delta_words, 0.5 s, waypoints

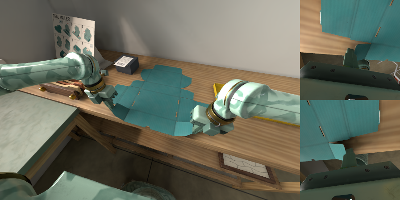R 176 379 159, -17 98 4, 94 17 -29, 0. L -177 380 270, 17 98 -6, 94 -18 -29, 0. Base. Head 14 50. Camera 408, 0 77 64, 100 0 0

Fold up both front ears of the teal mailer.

R left 35 up 30 away 10 tipaway 3 tipleft 11 open 1 L right 34 up 31 near 11 tipnear 3 tipright 11 B500500500
